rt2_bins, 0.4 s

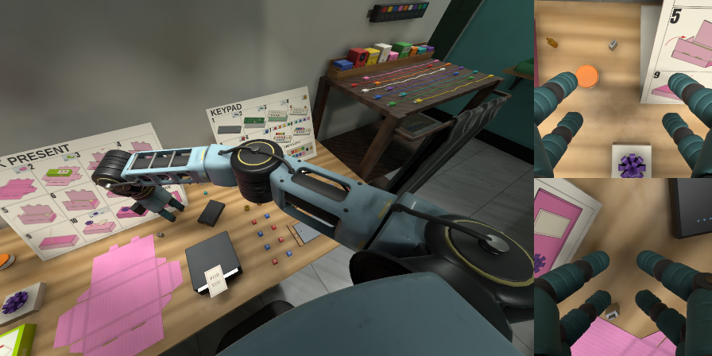R 520 87 72, 9 -13 -99, -84 -54 0, 20, tips 19 -18 131, 19 18 131, -19 18 131, -19 -18 131. L 582 500 175, 52 -1 -85, -1 -100 1, 68, tips 19 42 131, 19 -42 131, -19 -42 131, -19 42 131. Base. Head -29 49. Camera 123 -35 565, 58 -32 -75, -48 -88 0

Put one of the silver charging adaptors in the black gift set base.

0 131 142 129 118 119 226 210 128 128 128 128 128 128 128 128 128 128 128 128 128 128 128 128 128 128 99 128 128 128 128 128 128 128 128 128 128 128 128 128 128 128 128 128
